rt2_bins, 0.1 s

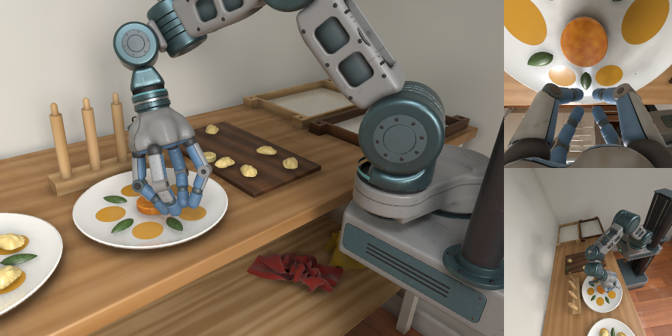R 347 387 58, -41 1 -91, -67 -68 29, 29, tips 0 -24 157, 24 0 157, 0 24 157, -24 0 158. Base. Camera -176 720 435, 64 -62 -45, -68 -73 4

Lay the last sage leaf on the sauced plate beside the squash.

0 136 122 133 129 130 116 210 128 128 128 128 128 128 128 128 128 128 128 128 128 128 128
